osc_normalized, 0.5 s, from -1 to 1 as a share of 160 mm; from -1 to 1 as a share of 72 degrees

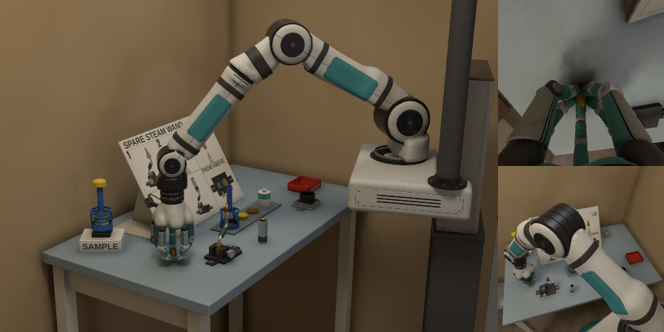R 600 227 18, 0 0 -100, -100 -5 0, 16, tips 0 -16 146, 15 -5 146, 9 13 146, -9 12 147, -15 -5 146. Base. Camera 10 1860 814, 22 -93 -31, -97 -24 1

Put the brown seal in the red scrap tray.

[0.000, 0.002, 0.010, 0.000, 0.000, 0.000, 0.59, 0.000, -0.050, 0.005, 0.057, -0.020, 0.003, 0.041, 0.047, 0.001, -0.036, 0.050, 0.001, -0.049, -0.020, 0.006, 0.000, 0.000, 0.000]
